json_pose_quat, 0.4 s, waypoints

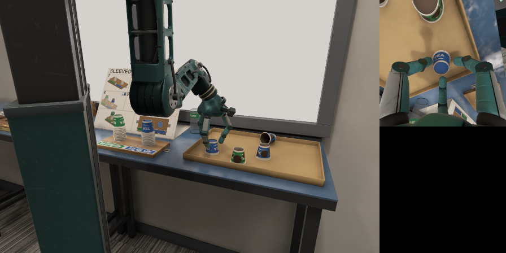R 298 182 51, 0 0 -100, -97 24 0, 50, tips 0 -33 152, 29 17 152, -29 17 152. Base. Camera -27 -532 356, 31 90 -31, 94 -33 -1
{"arm": {"position": [0.298, 0.182, 0.051], "rotation": [0.000, -0.615, 0.789, 0.002], "gripper": 0.050, "thumb": [0.000, -0.033, 0.152], "index": [0.029, 0.017, 0.152], "middle": [-0.029, 0.017, 0.152]}, "base": [0.000, 0.000, 0.000]}

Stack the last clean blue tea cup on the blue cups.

{"arm": {"position": [0.301, 0.180, 0.048], "gripper": 0.030, "thumb": [0.000, -0.024, 0.153], "index": [0.020, 0.012, 0.152], "middle": [-0.020, 0.011, 0.152]}}
